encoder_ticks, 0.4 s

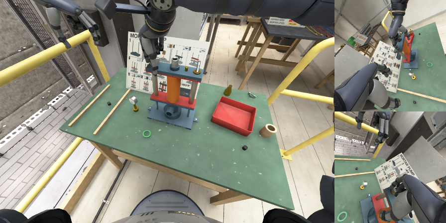R joints 122 17 -95 97 89 -72 63, 508 55 1045, 0 0 -100, 93 37 0, 46, tips 15 3 124, 15 85 126, 6 43 74, -10 40 66, -21 39 60. L joints 112 50 -83 70 122 -90 -41, 561 279 1093, 0 0 -100, -34 94 0, 70, tips 15 -4 125, 24 -89 125, 7 -89 125, -10 -40 66, -21 -39 59. Torso joints 555. Base. Camera 126 1 1262, 64 0 -77, 0 -100 0
3437,2236,969,3155,3055,1229,2763,46,15,3,124,15,85,126,6,43,74,-10,40,66,-21,39,60,3325,2621,1103,2845,3441,1019,1576,70,15,-4,125,24,-89,125,7,-89,125,-10,-40,66,-21,-39,59,555,0,0,2048

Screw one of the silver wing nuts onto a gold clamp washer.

3418,2262,967,3130,3050,1237,2711,50,15,3,124,16,92,125,6,43,74,-10,40,66,-21,39,60,3325,2620,1103,2845,3441,1019,1576,70,15,-5,125,24,-90,125,7,-90,125,-10,-40,66,-22,-40,59,555,0,0,2048
